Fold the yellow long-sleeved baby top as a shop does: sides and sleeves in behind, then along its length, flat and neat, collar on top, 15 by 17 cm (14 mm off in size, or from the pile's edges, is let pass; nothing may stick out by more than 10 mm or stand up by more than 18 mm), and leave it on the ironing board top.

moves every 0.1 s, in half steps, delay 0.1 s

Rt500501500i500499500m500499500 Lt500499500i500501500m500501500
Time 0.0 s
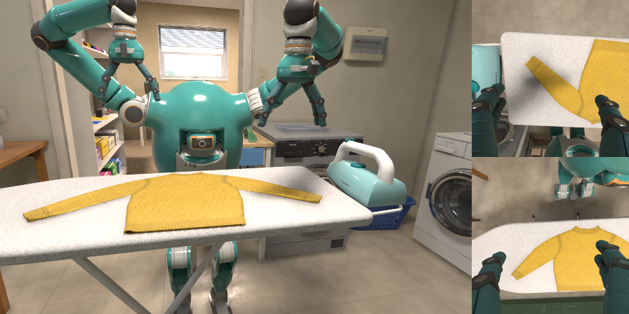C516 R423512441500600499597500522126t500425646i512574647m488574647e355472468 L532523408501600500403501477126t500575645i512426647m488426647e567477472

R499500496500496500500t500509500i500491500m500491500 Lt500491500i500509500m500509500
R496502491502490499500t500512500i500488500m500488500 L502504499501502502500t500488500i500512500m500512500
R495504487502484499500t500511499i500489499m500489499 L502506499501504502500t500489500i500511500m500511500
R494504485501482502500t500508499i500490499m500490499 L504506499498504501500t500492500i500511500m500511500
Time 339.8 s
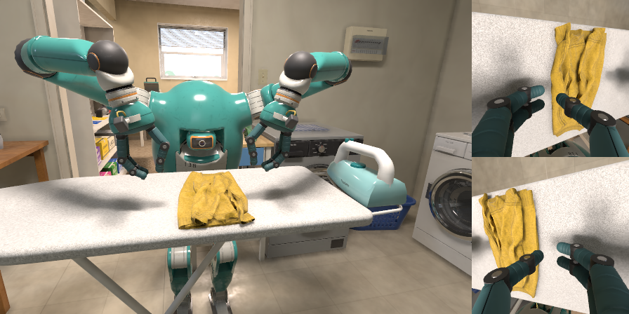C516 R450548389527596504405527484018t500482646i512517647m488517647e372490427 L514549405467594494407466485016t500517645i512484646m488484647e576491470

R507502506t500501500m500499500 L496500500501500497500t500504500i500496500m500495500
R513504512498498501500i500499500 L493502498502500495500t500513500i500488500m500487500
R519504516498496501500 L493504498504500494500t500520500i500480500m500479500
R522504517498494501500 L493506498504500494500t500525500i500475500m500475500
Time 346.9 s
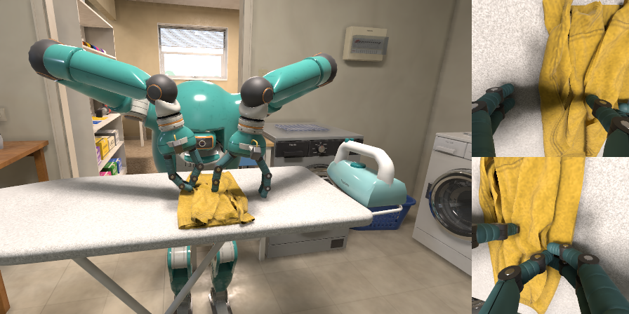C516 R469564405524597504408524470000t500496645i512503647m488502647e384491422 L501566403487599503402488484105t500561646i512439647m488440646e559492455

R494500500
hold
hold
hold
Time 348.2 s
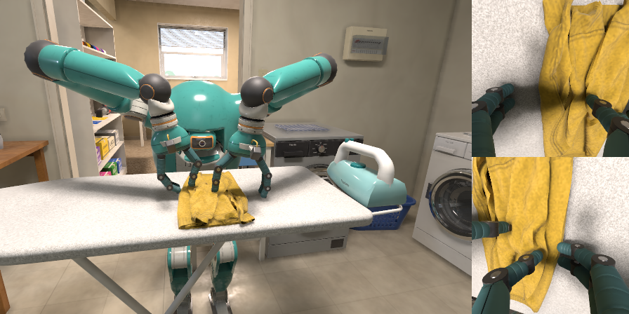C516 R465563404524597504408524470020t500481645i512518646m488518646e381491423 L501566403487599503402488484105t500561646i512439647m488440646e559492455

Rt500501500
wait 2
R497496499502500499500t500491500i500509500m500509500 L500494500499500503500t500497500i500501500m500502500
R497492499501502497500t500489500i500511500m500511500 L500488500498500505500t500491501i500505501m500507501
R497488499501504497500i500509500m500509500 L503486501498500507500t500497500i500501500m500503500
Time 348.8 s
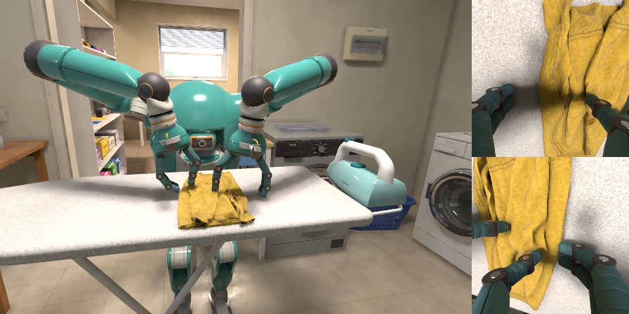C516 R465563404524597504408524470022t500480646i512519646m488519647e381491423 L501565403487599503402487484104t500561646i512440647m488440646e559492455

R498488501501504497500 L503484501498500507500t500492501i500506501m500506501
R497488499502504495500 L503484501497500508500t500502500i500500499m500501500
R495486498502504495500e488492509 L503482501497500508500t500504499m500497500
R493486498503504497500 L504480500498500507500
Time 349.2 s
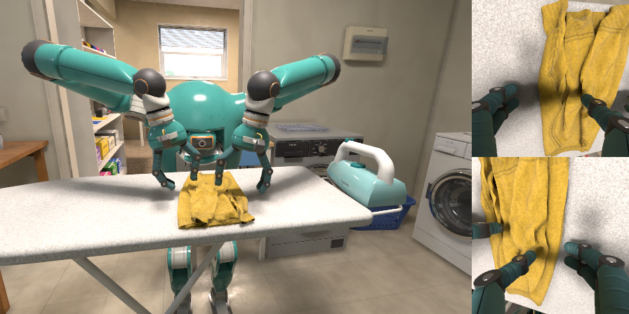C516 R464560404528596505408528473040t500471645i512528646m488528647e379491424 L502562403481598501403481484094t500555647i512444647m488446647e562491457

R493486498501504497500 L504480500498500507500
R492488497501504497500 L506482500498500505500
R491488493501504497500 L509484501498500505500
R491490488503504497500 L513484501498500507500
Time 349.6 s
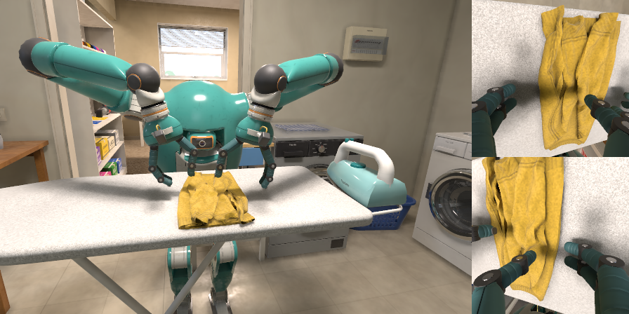C516 R463557404530595505408530476040t500471645i512528646m488528647e376490425 L503558403477597499404477485100t500559645i512442646m488442647e565491460

R492490486503504497500 L518484502497500508500
R491490482503504497500 L522486502497500508500
R489490478500504496500 L526486501498500507500e521498520
R489492476500504496500 L528488500498500507500
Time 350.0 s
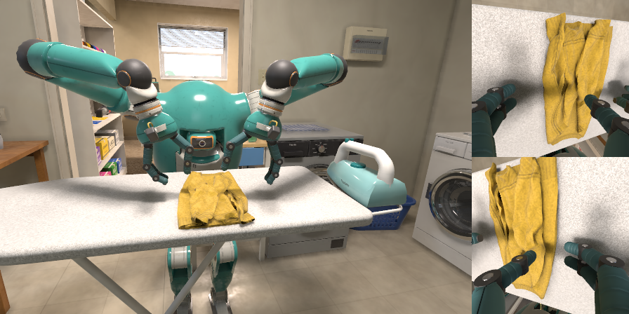C516 R461554400532594506408533480040t500471645i512528646m488528647e374490426 L507554404471596497405471485100t500559645i512442646m488442647e569491464

R491492476503504497500 L528488500498500505500
R490492474503504497500 L528490500498498505500
R491496476501504497500 L526492501498500507500
R491496478501504497500 L523494500498500507500
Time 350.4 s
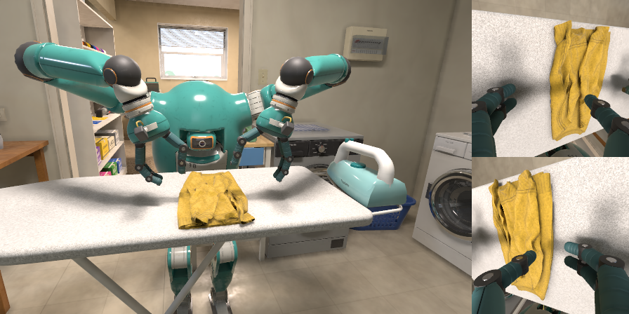C516 R459553395535594506408535483040t500471645i512528646m488528647e372492426 L512552404467594496407467485100t500559645i512442646m488442647e574492468

R493496481501504497500 L522494500498500505500
R496498489501502497500
L504500500499500503500
L500500500
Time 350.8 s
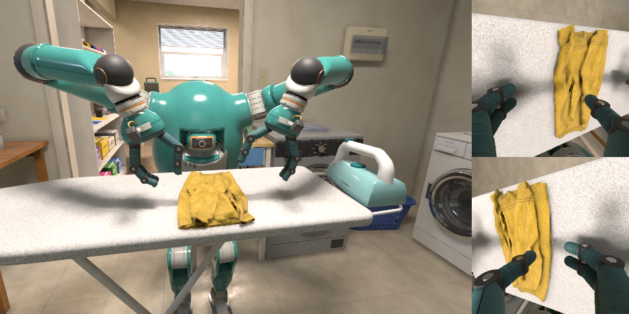C516 R457552392537593506408538485040t500471645i512528646m488528647e372493426 L516551404464593494408463486100t500559645i512442646m488442647e577493471

hold
hold
hold
R509504501
R519508499
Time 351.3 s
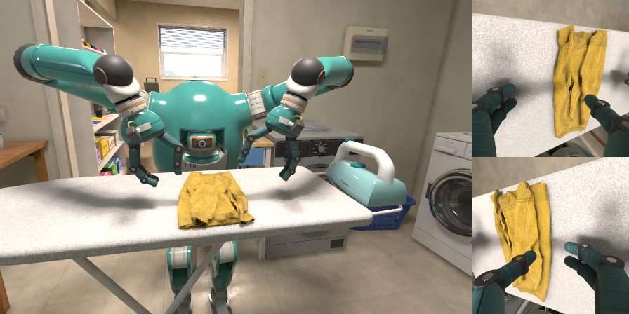C516 R457552392537593506409538485040t500471645i512528646m488528647e372493426 L516551404463593494408463486100t500559645i512442646m488442647e578493471

R525510499
R528510500
R528510500
R528512500
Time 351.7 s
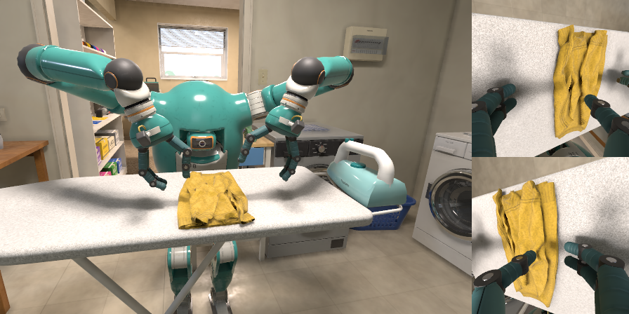C516 R463554392537593506408537485040t500471645i512528646m488528647e376493424 L516551404463593494408463486100t500559645i512442646m488442647e577493471

R527512498e526498490
R527514498e525494493
R525514499e522500491
R520514501
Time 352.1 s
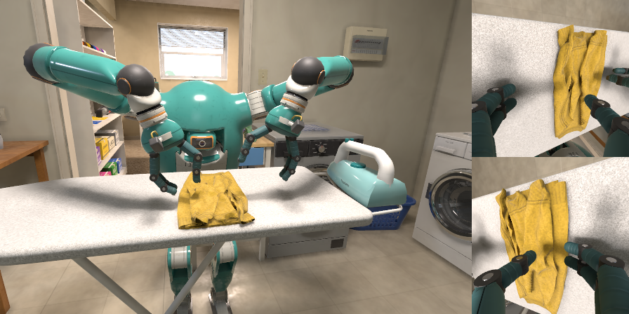C516 R469557391537593506408537485040t500471645i512528646m488528647e381493422 L516551404463593494408463486100t500559645i512442646m488442647e577493471

R515514501
R513512501
R509512501
R507514502
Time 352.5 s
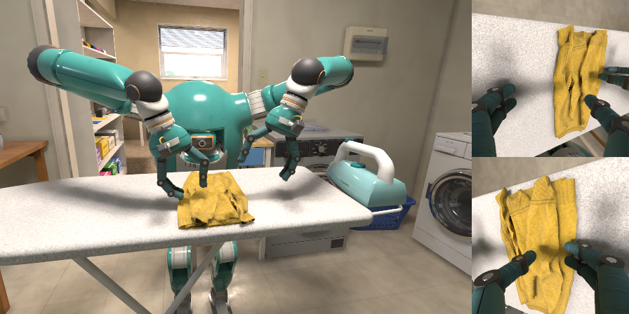C516 R472560392537593506409538485040t500471645i512528646m488528647e384494420 L516551404463593494408463486100t500559645i512442646m488442647e577493471

R504514500
R504512500
R503508501
R503508501
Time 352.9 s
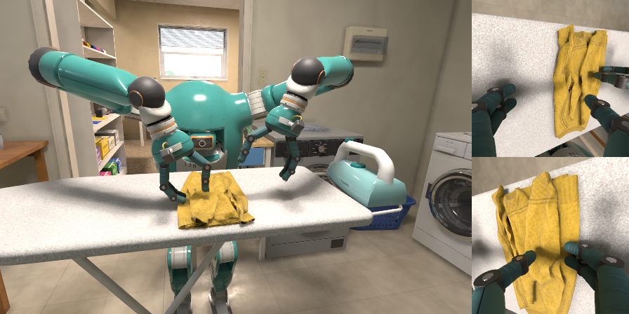C516 R473563392537593506409538485040t500471645i512528646m488528647e385495420 L516551404463593494408463486100t500559645i512442646m488442647e577493471

R500508500
R500508500
hold
hold
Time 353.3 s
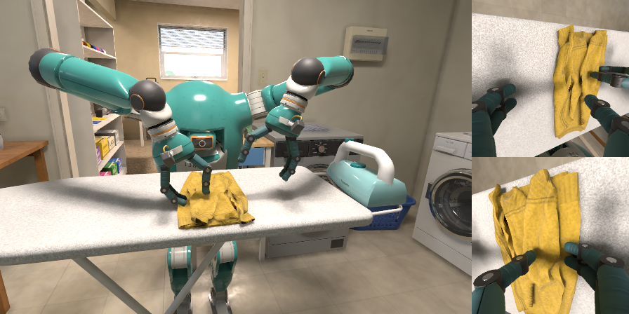C516 R473564392537593506409537485040t500471645i512528646m488528647e385496419 L516551404463593494408463486100t500559645i512442646m488442647e577493471

hold
R502500499
R504500500
R504500500
R506500500
R507500502
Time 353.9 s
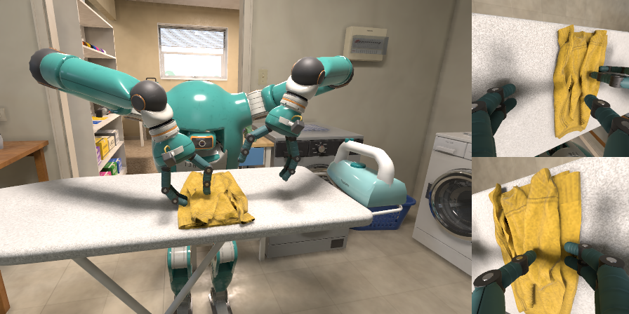C516 R474564392537593506408537485040t500471645i512528646m488528647e386496419 L516551404463593494408463486100t500559645i512442646m488442647e577493471

R507500502
R507500502
R507500502
R507500502
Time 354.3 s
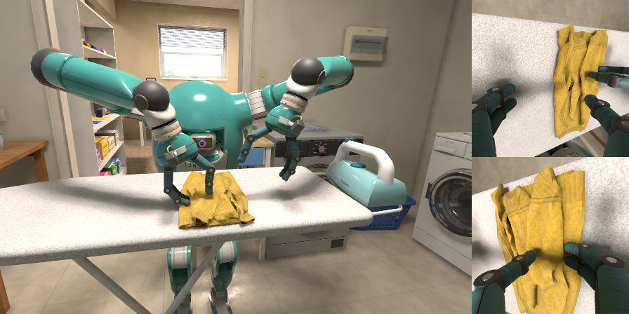C516 R475564392537593506408537485040t500471645i512528646m488528647e387496419 L516551404463593494408463486100t500559645i512442646m488442647e577493471

R507500502
R506500500
R504500500
hold
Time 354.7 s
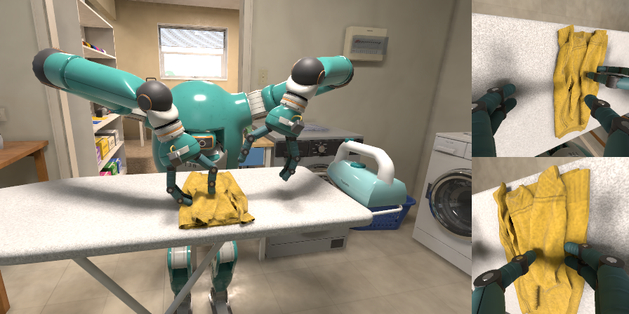C516 R477564392537593506408537485040t500471645i512528646m488528647e388496418 L516551404463593494408463486100t500559645i512442646m488442647e577493471

hold
hold
R503500501 Lt500490500i500509500m500507500
R504500500 Lt500486500i500513500m500511500
R506500500 Li500513500m500511500
